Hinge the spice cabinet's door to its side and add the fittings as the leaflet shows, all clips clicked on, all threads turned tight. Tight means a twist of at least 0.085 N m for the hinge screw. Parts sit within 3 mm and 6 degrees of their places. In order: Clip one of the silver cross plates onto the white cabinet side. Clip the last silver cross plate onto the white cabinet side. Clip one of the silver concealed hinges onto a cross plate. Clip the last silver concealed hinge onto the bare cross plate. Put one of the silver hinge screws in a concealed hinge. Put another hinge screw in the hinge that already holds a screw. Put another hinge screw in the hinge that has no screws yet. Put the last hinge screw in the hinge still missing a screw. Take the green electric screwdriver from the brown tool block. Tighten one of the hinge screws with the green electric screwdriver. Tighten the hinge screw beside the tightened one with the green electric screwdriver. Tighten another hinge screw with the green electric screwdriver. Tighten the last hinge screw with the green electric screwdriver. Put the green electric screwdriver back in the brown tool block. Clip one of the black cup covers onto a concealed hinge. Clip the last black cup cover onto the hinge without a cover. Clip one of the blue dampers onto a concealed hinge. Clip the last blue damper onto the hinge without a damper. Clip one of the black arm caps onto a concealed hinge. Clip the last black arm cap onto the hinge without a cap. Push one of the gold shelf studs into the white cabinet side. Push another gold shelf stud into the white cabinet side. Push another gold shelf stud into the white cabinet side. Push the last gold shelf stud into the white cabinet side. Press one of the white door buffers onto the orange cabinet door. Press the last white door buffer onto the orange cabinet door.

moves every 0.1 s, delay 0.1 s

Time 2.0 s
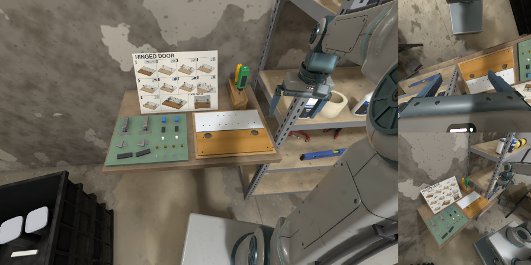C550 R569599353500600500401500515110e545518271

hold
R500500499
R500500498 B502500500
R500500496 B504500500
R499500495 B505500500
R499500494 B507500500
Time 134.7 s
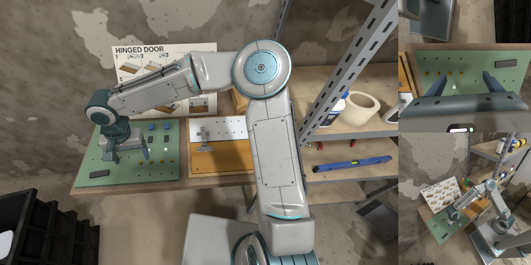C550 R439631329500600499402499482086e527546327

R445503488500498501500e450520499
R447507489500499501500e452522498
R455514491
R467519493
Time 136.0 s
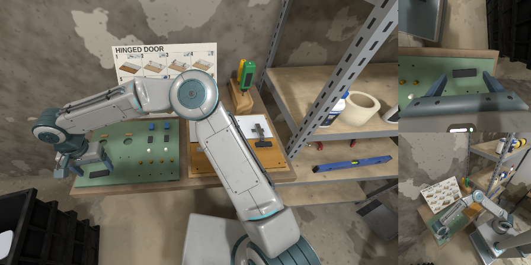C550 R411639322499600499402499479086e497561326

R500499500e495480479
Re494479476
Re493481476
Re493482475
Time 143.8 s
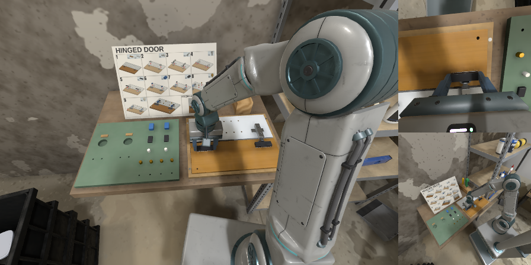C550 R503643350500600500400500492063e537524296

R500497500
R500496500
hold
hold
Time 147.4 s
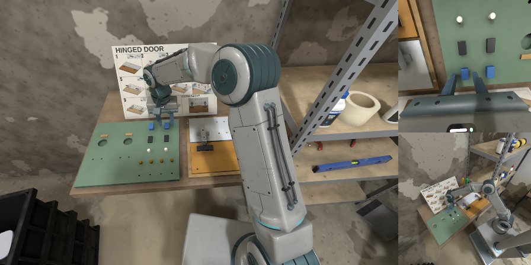C550 R463641379499600500400499492038e518543321

R500509499
hold
hold
hold
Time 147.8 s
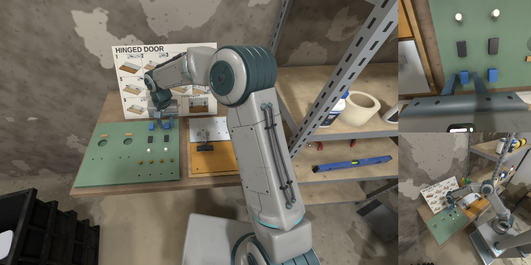C550 R463644378499600500400499492038e517545322

R500500500500500500462
hold
hold
hold
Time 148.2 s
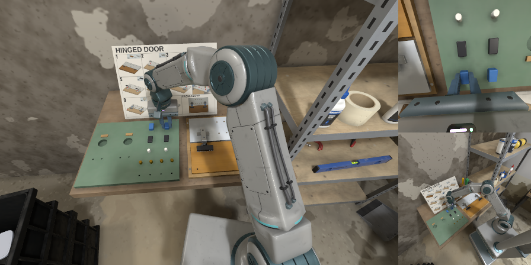C550 R463644378499600500400499492019e517545322

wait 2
R500490500
R503480500
R516470498
R531468495
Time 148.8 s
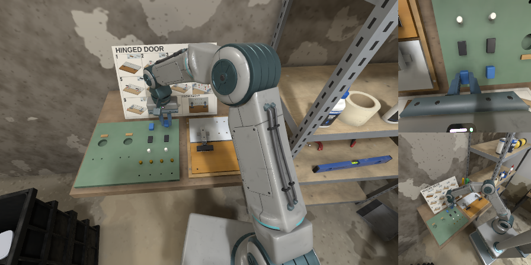C550 R464639378499600500400499492019e518543321

R545475494
R553487492
R556496492
R557498492
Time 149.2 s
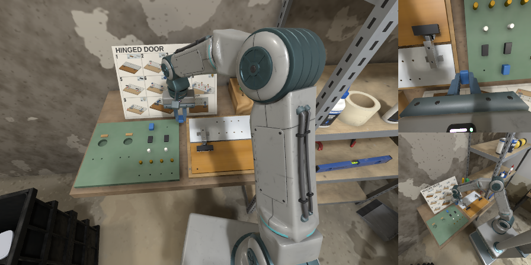C550 R482631376499600500400499492019e528534313

R557499492
R557500492
R556500491
R556500491
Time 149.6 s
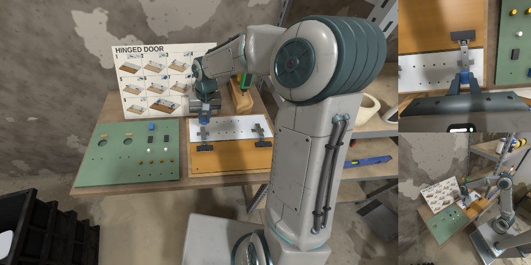C550 R505631373499600500400499492019e537529305

R556500492e521493485
R556500492
R557500492
R556500491
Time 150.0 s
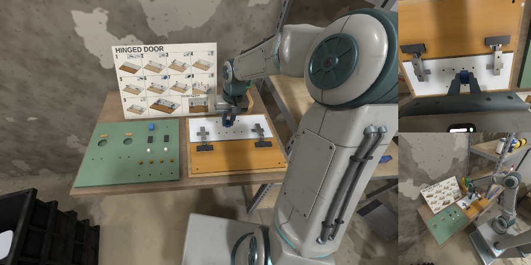C550 R528631370499600500400499492019e545525298

R557500492
R555500493
R550502493
R541504494
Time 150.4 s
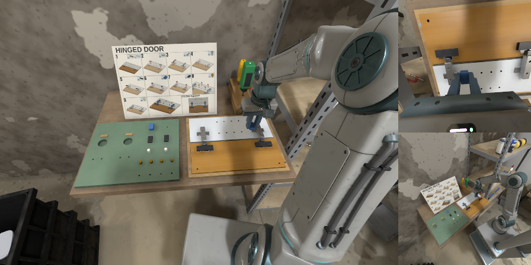C550 R548631367499600500400499492019e551524294

R525505496
R511506498
hold
R500502500
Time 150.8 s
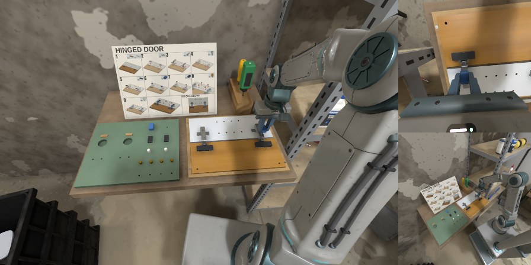C550 R559633366499600500400499492019e554524293

hold
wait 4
R500505500
R500509500
R500510501
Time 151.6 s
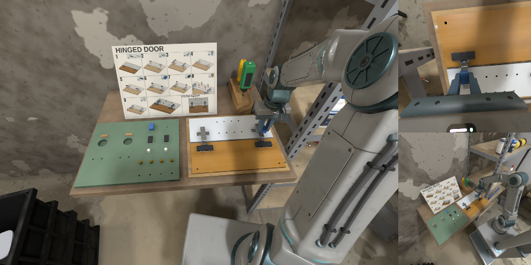C550 R559634366499600500400499492019e555524294

R500507500
R500505500
R500504500
R500503500
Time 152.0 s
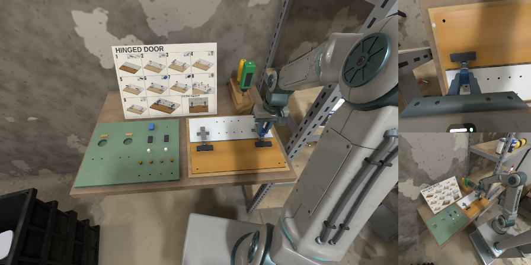C550 R559637366499600500400499492019e555525296

hold
hold
R499500500
R499498500
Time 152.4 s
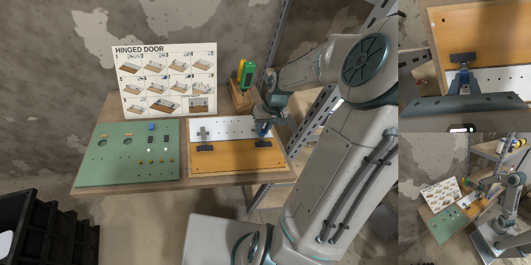C550 R559638366499600500400499492019e556525296

hold
R500499499
R501499499
R502500500
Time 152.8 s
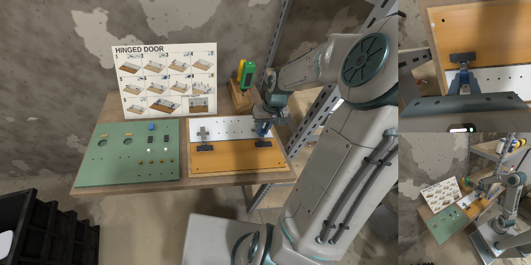C550 R559637366499600500400499492019e555525296

hold
R500500502
hold
R499500501
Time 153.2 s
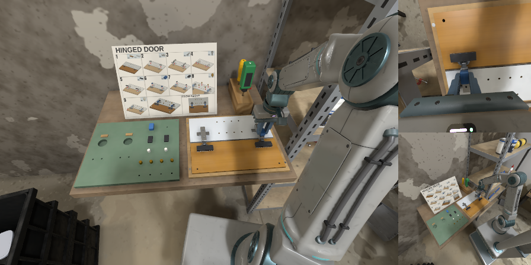C550 R559637366499600500400499492019e556525296

hold
R500501500
hold
R500501500
R500501500
